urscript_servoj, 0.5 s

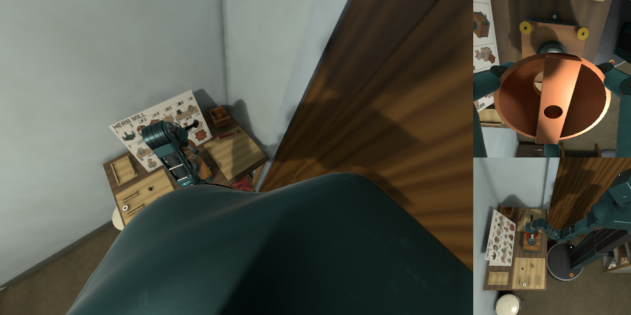R joints -1 20 127 -17 -109 -167, 465 -24 1061, 0 -1 -100, -92 39 0, 72, tips 0 -50 151, 36 21 150, -36 21 150. Torso joints 768. Base. Camera 83 -34 1642, 38 -25 -89, -55 -84 0
servoj([-0.0190, 0.3409, 2.2176, -0.2909, -1.8945, -2.9125])
rq_move(130)
set_thumb([0.000, -0.050, 0.151])
set_index([0.036, 0.021, 0.150])
set_middle([-0.036, 0.021, 0.150])
set_torso([0.768])
set_base([0.000, 0.000, 0.0000])

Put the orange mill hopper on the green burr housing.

servoj([-0.0465, 0.2230, 2.1441, -0.2629, -1.7117, -2.8539])
rq_move(156)
set_thumb([0.000, -0.033, 0.149])
set_index([0.008, 0.011, 0.143])
set_middle([-0.008, 0.012, 0.142])
set_base([0.000, 0.000, 0.0002])
